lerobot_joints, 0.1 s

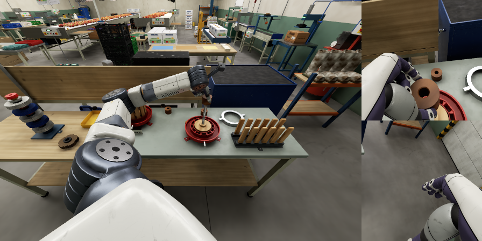R joints 112 67 -60 90 -96 106 -159, 491 -426 548, 0 0 -100, 100 0 0, 96, tips 15 -12 123, 21 106 124, 4 106 125, -13 107 122, -28 104 102. L joints 53 68 -43 111 41 -87 106, 589 417 281, 43 -20 -88, -43 -90 0, 30, tips 15 -15 124, 15 -74 125, 7 -45 63, -10 -43 56, -22 -42 51. Torso joints 731. Head 50 43. Camera 104 63 648, 48 56 -68, 76 -65 0
{"right_j1.pos": 112.3, "right_j2.pos": 67.1, "right_j3.pos": -60.2, "right_j4.pos": 90.2, "right_j5.pos": -95.8, "right_j6.pos": 106.2, "right_j7.pos": -159.2, "right_grip.pos": 100, "right_thumb_x.pos": 14.9, "right_thumb_y.pos": -12.0, "right_thumb_z.pos": 123.1, "right_index_x.pos": 21.1, "right_index_y.pos": 105.6, "right_index_z.pos": 124.2, "right_middle_x.pos": 3.9, "right_middle_y.pos": 106.3, "right_middle_z.pos": 125.3, "right_ring_x.pos": -12.5, "right_ring_y.pos": 106.7, "right_ring_z.pos": 121.6, "right_little_x.pos": -28.1, "right_little_y.pos": 104.4, "right_little_z.pos": 102.2, "left_j1.pos": 53.3, "left_j2.pos": 68.4, "left_j3.pos": -43.0, "left_j4.pos": 111.4, "left_j5.pos": 40.7, "left_j6.pos": -87.0, "left_j7.pos": 105.7, "left_grip.pos": 31, "left_thumb_x.pos": 15.0, "left_thumb_y.pos": -14.7, "left_thumb_z.pos": 124.3, "left_index_x.pos": 14.6, "left_index_y.pos": -73.7, "left_index_z.pos": 125.2, "left_middle_x.pos": 6.5, "left_middle_y.pos": -44.8, "left_middle_z.pos": 63.0, "left_ring_x.pos": -9.8, "left_ring_y.pos": -42.5, "left_ring_z.pos": 56.0, "left_little_x.pos": -22.0, "left_little_y.pos": -41.6, "left_little_z.pos": 50.6, "t1.pos": 730.5, "pan.pos": 49.6, "tilt.pos": 42.5}

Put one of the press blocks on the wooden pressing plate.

{"right_j1.pos": 112.3, "right_j2.pos": 67.1, "right_j3.pos": -60.2, "right_j4.pos": 90.2, "right_j5.pos": -95.8, "right_j6.pos": 106.2, "right_j7.pos": -159.3, "right_grip.pos": 100, "right_thumb_x.pos": 14.9, "right_thumb_y.pos": -12.0, "right_thumb_z.pos": 123.1, "right_index_x.pos": 21.1, "right_index_y.pos": 105.6, "right_index_z.pos": 124.3, "right_middle_x.pos": 3.9, "right_middle_y.pos": 106.3, "right_middle_z.pos": 125.3, "right_ring_x.pos": -12.6, "right_ring_y.pos": 106.7, "right_ring_z.pos": 121.6, "right_little_x.pos": -28.1, "right_little_y.pos": 104.3, "right_little_z.pos": 102.2, "left_j1.pos": 51.6, "left_j2.pos": 68.4, "left_j3.pos": -43.4, "left_j4.pos": 111.0, "left_j5.pos": 39.4, "left_j6.pos": -85.2, "left_j7.pos": 106.5, "left_grip.pos": 15, "left_thumb_x.pos": 16.0, "left_thumb_y.pos": -35.1, "left_thumb_z.pos": 120.6, "left_index_x.pos": 17.2, "left_index_y.pos": -53.7, "left_index_z.pos": 120.4, "left_middle_x.pos": 6.5, "left_middle_y.pos": -44.8, "left_middle_z.pos": 63.0, "left_ring_x.pos": -9.9, "left_ring_y.pos": -42.7, "left_ring_z.pos": 55.9, "left_little_x.pos": -21.4, "left_little_y.pos": -40.8, "left_little_z.pos": 51.2, "t1.pos": 730.5, "pan.pos": 49.5, "tilt.pos": 42.5}
